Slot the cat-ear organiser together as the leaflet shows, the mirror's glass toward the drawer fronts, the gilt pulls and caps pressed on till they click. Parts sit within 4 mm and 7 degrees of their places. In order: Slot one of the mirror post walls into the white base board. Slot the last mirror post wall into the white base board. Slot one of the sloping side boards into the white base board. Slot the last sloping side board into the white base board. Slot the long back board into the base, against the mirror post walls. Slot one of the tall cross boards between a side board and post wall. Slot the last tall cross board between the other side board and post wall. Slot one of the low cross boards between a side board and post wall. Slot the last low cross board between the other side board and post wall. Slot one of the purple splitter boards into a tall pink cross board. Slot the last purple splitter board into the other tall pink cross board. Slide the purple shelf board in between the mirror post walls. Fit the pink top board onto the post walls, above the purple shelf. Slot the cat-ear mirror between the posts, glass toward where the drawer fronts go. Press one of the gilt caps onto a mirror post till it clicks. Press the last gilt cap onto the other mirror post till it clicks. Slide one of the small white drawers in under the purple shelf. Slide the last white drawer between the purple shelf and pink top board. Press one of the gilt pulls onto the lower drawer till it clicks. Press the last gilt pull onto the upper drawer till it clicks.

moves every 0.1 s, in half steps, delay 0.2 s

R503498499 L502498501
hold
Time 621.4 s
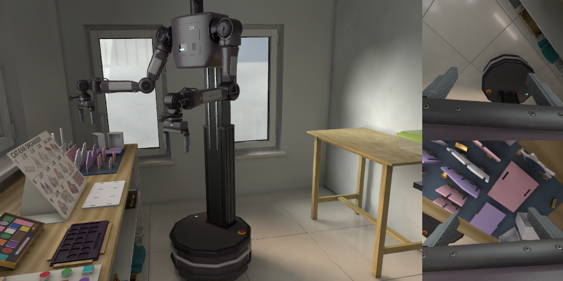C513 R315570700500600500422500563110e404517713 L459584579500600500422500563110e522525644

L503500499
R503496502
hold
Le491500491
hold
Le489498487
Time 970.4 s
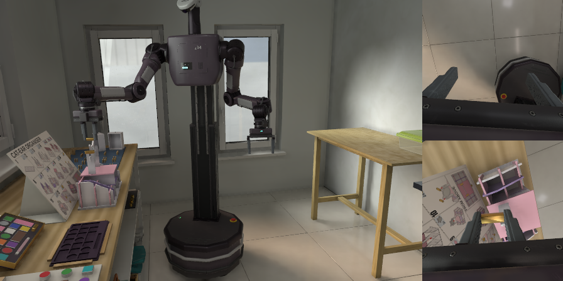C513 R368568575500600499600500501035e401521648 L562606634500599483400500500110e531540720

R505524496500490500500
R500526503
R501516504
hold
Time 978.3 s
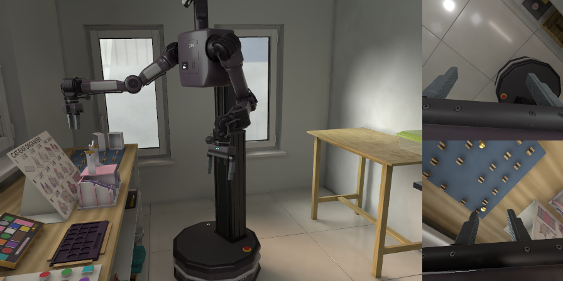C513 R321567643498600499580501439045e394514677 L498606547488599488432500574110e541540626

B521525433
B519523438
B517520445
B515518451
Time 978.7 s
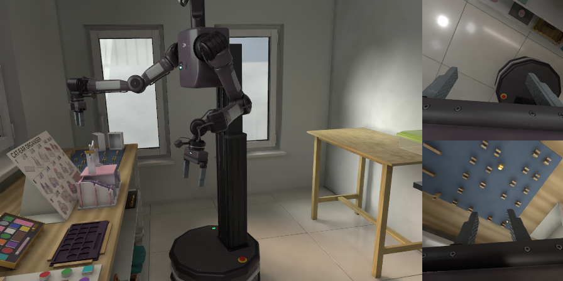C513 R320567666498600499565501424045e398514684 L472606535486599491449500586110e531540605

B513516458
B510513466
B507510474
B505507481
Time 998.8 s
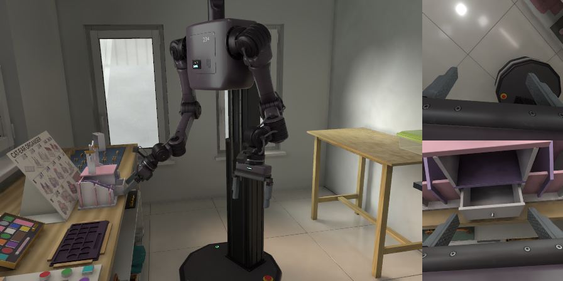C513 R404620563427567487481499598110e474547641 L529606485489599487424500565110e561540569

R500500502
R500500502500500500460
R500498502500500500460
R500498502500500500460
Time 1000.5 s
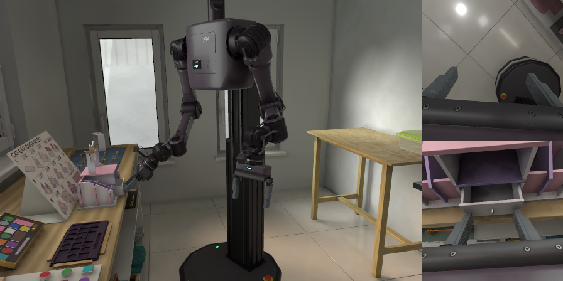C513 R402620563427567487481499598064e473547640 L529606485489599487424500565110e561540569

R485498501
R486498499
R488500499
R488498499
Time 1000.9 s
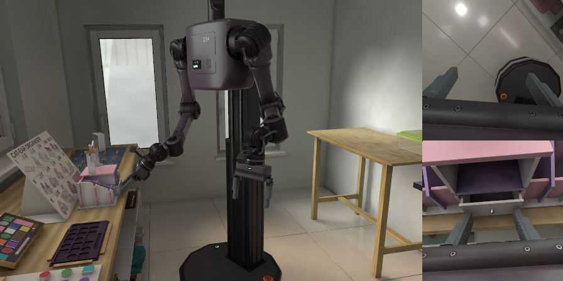C513 R399620562427567487481499598064e471548639 L529606485489599487424500565110e561540569

R488498499
R492500500
R496500501
R494498499
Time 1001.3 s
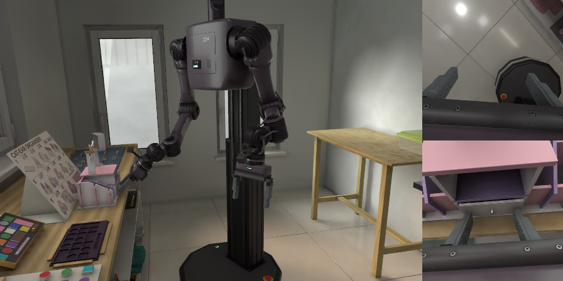C513 R397620562427567487482499598064e470548638 L529606485489599487424500565110e561540569

R492498498
hold
hold
R502498502
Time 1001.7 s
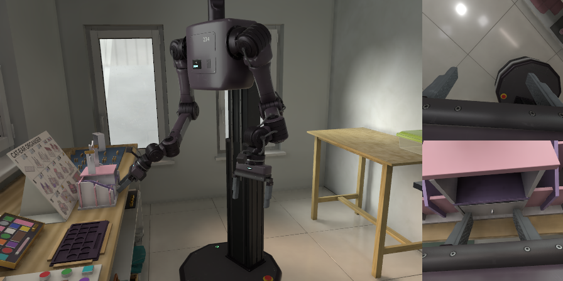C513 R396620562427567487482499598064e470548638 L528606485489599487424500565110e561540569

hold
R511494505
R529486507
R539466507500500500518e514496522
R539436509
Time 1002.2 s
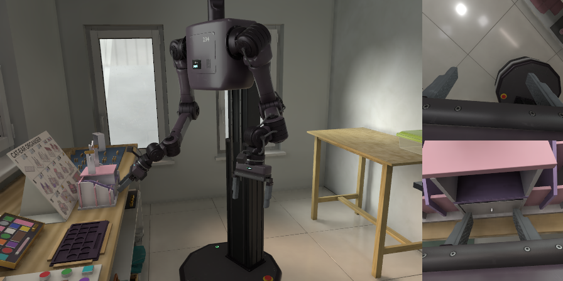C513 R399619562427567487481499598064e471548639 L528606485489599487424500565110e561540569

R523412507500498500540
R499402504500496502540
R475400502497490503538
R454404504497484505500e464490541
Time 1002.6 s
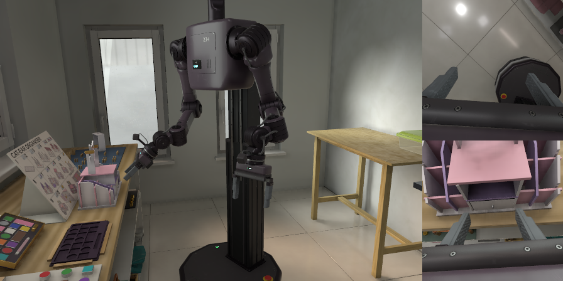C513 R404601563427567485480499598086e473546646 L529606485489599487424500565110e561540569

R445408506497480505500e454486547
R443408505496480507500e454482547
R446408504496480507500
R446408504496478507500
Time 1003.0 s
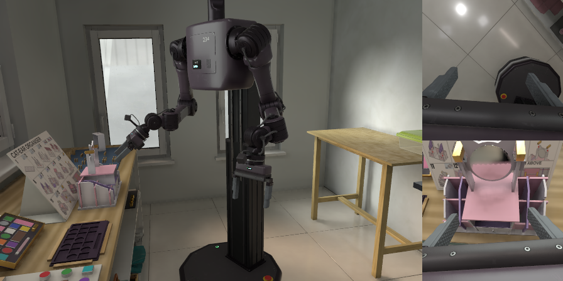C513 R393581564428564474466500594110e465543655 L528606485489599487424500565110e561540569

R446408504497478505500
R446406502495478505500
R448412502495480505500
R454418506497482505500
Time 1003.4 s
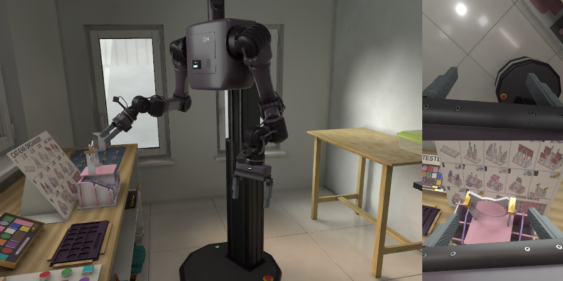C513 R380561564430560460451501587110e459538665 L528606485489599487424500565110e561540569

R454426512495488505500
R448440531492506500500
R444456549487524495500
R453488561484540488500
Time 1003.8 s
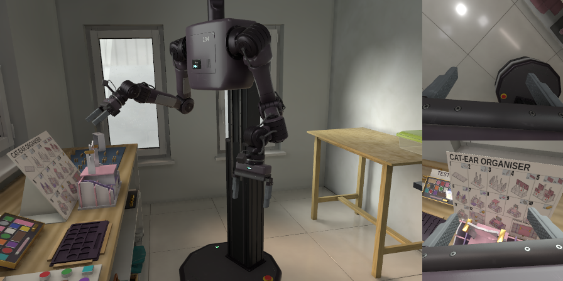C513 R370546567432556454445502584110e462541660 L528606485489599487424500565110e561540569

R464514570483552486500
R473528572485558484500e456472556
R477534573485558484500
R475534572485558484500
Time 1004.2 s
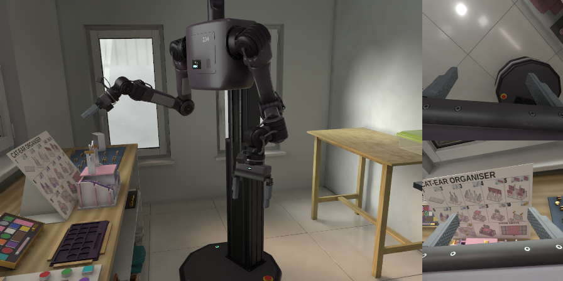C513 R360546582424559474481518597110e460541660 L529606485489599487424500565110e561540569

R478534571485560484500
R480532569485560484500
R480532569485558484500
R482532568485558484500
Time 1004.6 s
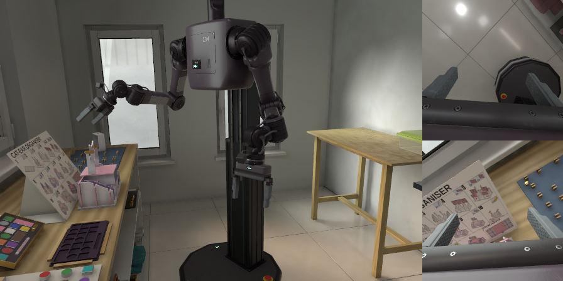C513 R354553598426567501527530592110e447535666 L528606485489599487424500565110e561540569

R482534568487558485500
R482532568487556485500
R485532566485556484500
R487532565483558484500
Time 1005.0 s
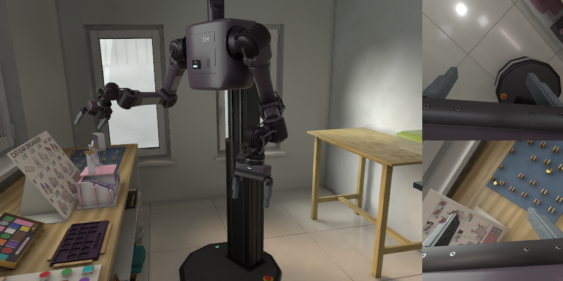C513 R350561612440576522566533567110e438533664 L528606485489599487424500565110e561540569

R488532563485558484500
R486532560486558482500
R486530562485558484500
R486530560485556484500
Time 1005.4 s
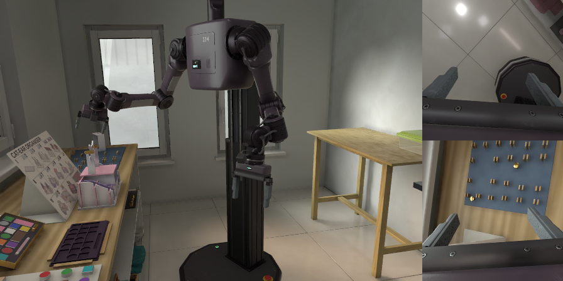C513 R346569626463586534592529527110e434534658 L528606485489599487424500565110e561540569

R489532559485556484500
R487530558485558484500
R487528558485558484500
R487528555485556486500
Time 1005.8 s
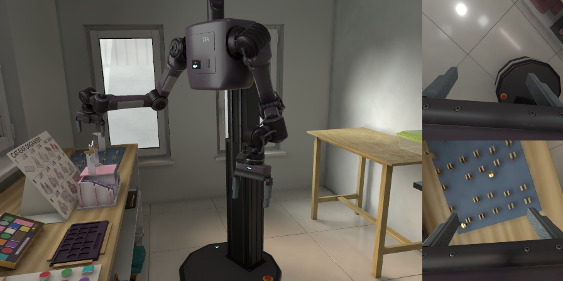C513 R343576640490593534597517481110e427534649 L528606485489599487424500565110e561540569

R488528553487554487500
R490522543488546489500
R492516533490534491500
R498508518495518495500
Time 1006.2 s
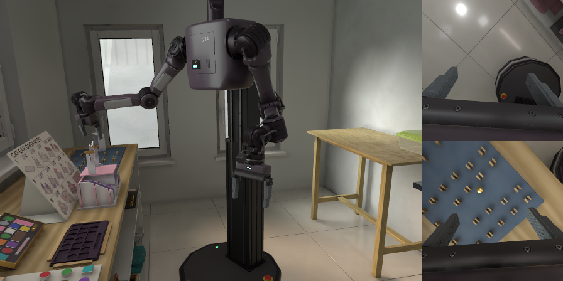C513 R339582651513597523582503443110e417529640 L528606485489599487424500565110e561540569

hold
hold
hold
hold
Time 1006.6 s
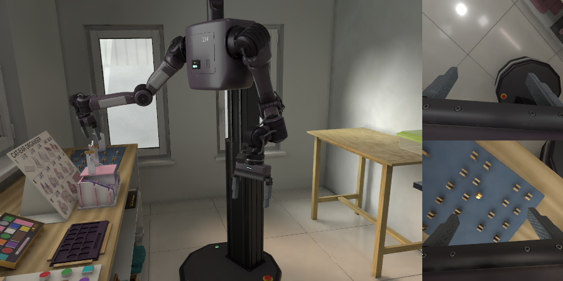C513 R339584653517597519577499437110e414526639 L528606485489599487424500565110e561540569

hold
R502496498
R505496497
hold
hold
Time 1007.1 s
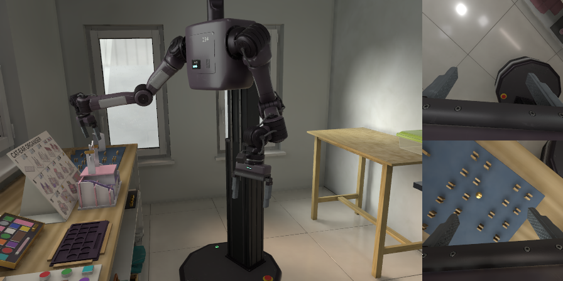C513 R339584653517597520578500437110e415526639 L528606485489599487424500565110e561540569

hold
B500497499
B500491497
B499482494
B499472492
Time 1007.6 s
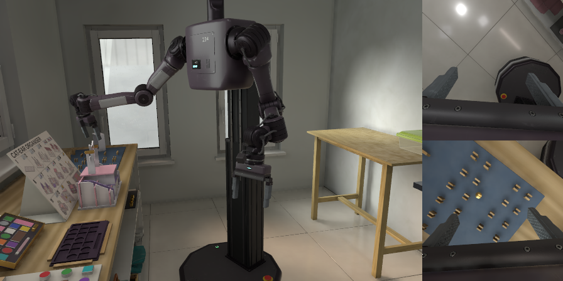C513 R339583653516597520578500437110e414526640 L528606485489599487424500565110e560540571

B498464489
B498457487
B497451485
B497447484
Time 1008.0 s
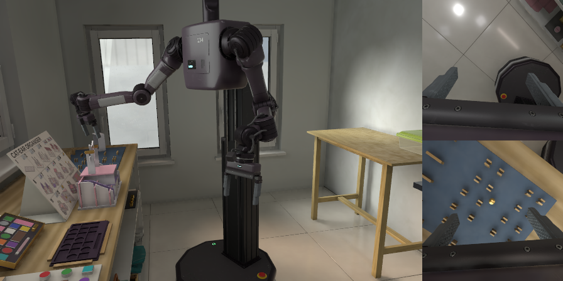C513 R333583669517597519576500435110e406526656 L517606496489599487426500567110e550540581

B497445482
B497443482
B497443482
B497445483
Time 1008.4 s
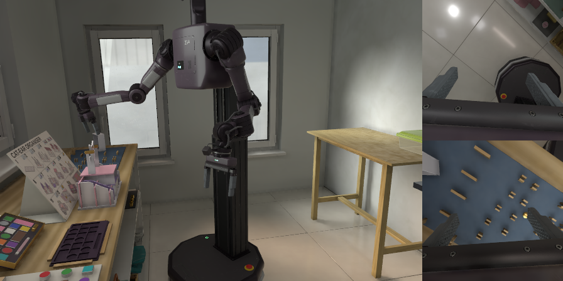C513 R323584698518597518572500431110e395526681 L498606515488599488429500571110e535540599

B497448484
B498453485
B498459487
B498466489
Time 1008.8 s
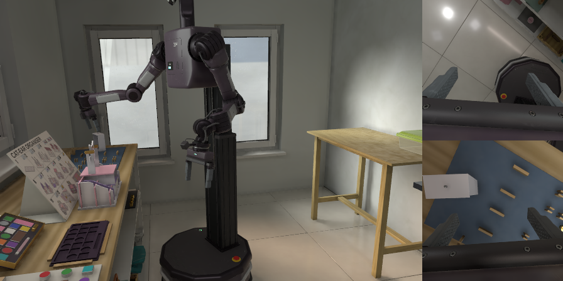C513 R314584727519597517569499427110e386527705 L479606536488599488433500574110e521540616

B499474492
B499482495
B500491497
hold
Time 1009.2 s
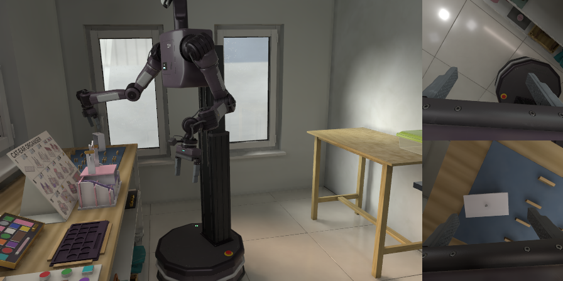C513 R310584743520597517567499425110e383527717 L470606547487599489435500576110e515540624

hold
hold
R502498502
hold
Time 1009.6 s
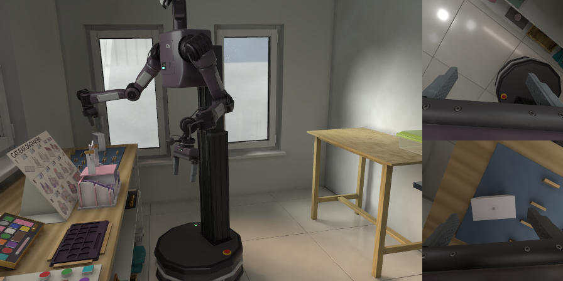C513 R309583745520597517566500425110e382527719 L468606548487599489435500576110e514540626

hold
hold
hold
hold
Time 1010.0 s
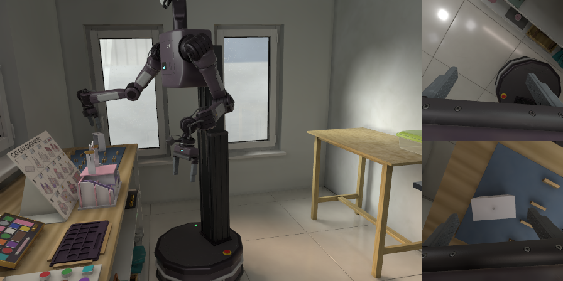C513 R309584746520597517566499425110e382526719 L468606549487599489435500576110e514540626

R504512498
R504526496
R502528496
R502520496 L502500500
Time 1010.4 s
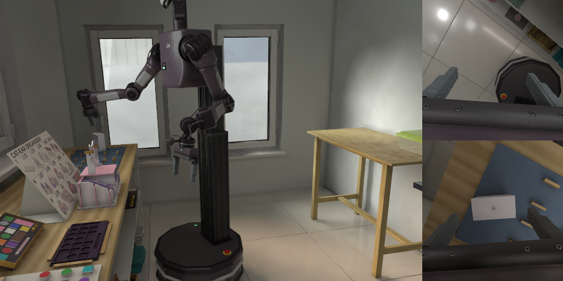C513 R309586745520597517566500425110e381527718 L468606549487599489435500576110e514540626

R502512498
R504508498
R504504498
hold
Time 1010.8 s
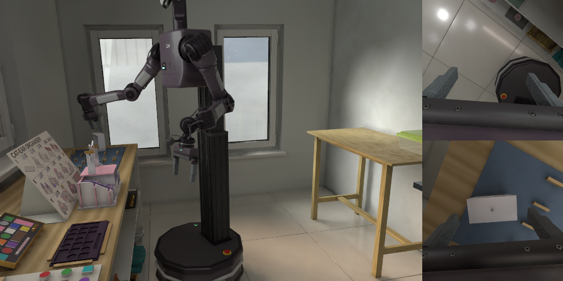C513 R309590745520597517566499425110e381527716 L468606549487599489435500576110e514540627

hold
hold
R506512504
R510526507500502500500
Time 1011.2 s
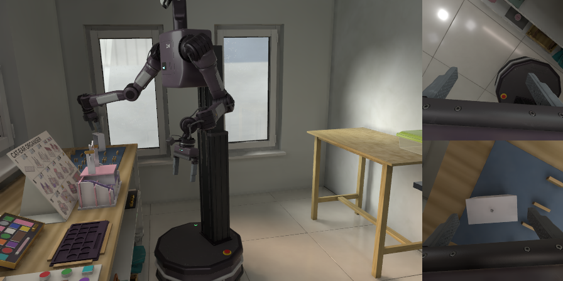C513 R309591745520597517566500425110e381527715 L468606549487599489435500576110e514540627

R510528507
R508526504
R508524504
R510522503
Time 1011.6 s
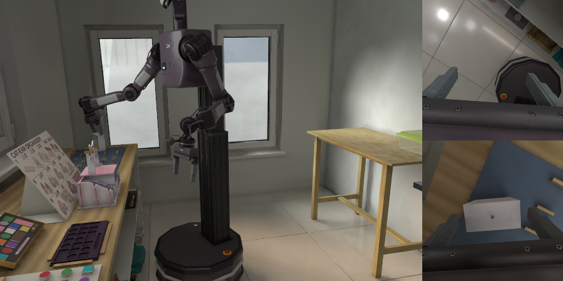C513 R311597746520597516565499424110e381527714 L468606549487599489435500576110e514540627

R506512500
hold
hold
R502496500500500502460
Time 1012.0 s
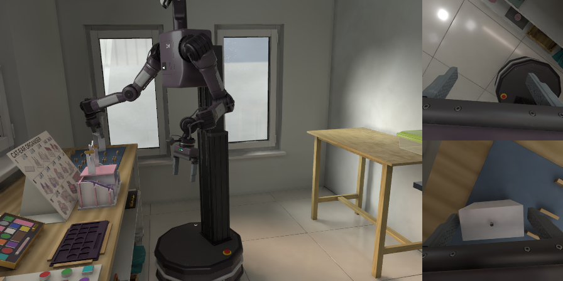C513 R312601747520597516565499424110e381527713 L468606549487599489435500576110e514540627

R504498500500500502460
R504498500500500500460
hold
R502496500500500500460
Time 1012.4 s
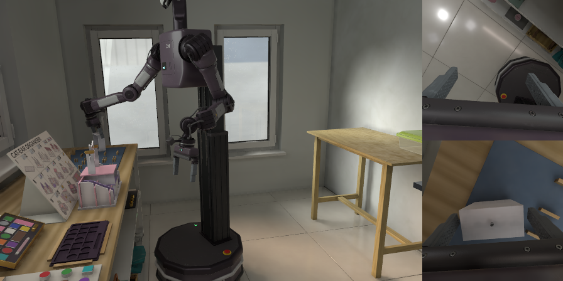C513 R312601747519597516566500424099e381528713 L468606549487599489435500576110e514540627

R502498498500500500490
R502494498500500500490
R502480500500500500490
R504464502
